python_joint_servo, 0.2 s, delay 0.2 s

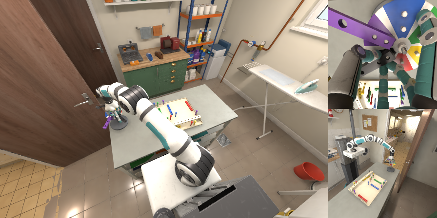R joints -27 60 59 0 62 87, 676 314 185, -2 -1 -100, 50 -87 -1, 15, tips 0 -16 145, 89 -29 145, 6 14 145, -6 14 145, -89 -29 146. Torso joints 842. Base. Camera 10 158 932, 58 -25 -78, -39 -92 0
arm.servo_j([-0.468, 1.047, 1.038, 0.006, 1.077, 1.513])
arm.gripper.move(0.015)
arm.move_thumb(0.000, -0.016, 0.145)
arm.move_index(0.089, -0.029, 0.145)
arm.move_middle(0.006, 0.014, 0.145)
arm.move_ring(-0.006, 0.014, 0.145)
arm.move_little(-0.089, -0.029, 0.146)
torso.move(0.842)
base.move(0.000, 0.000, 0.000)

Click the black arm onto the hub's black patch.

arm.servo_j([-0.469, 1.040, 1.044, 0.002, 1.084, 1.517])
arm.gripper.move(0.003)
arm.move_thumb(0.000, -0.018, 0.145)
arm.move_middle(0.007, 0.013, 0.145)
arm.move_ring(-0.006, 0.014, 0.144)
